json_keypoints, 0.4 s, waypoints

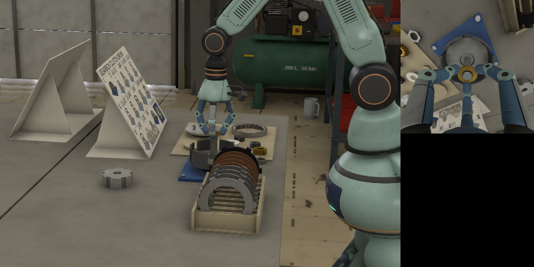R 377 -84 115, 1 -1 -100, 94 34 1, 34, tips 0 -25 146, 22 13 146, -22 12 146. Base. Camera 479 1670 644, -4 -96 -29, -100 3 1
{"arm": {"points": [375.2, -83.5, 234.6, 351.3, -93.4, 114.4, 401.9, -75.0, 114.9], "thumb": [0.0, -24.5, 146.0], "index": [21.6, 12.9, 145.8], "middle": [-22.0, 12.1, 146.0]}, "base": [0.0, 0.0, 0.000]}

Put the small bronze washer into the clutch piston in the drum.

{"arm": {"points": [374.6, -83.2, 195.9, 357.6, -90.5, 75.7, 394.2, -77.2, 76.0], "thumb": [0.0, -20.2, 144.4], "index": [16.6, 8.9, 143.8], "middle": [-15.8, 9.0, 143.5]}}
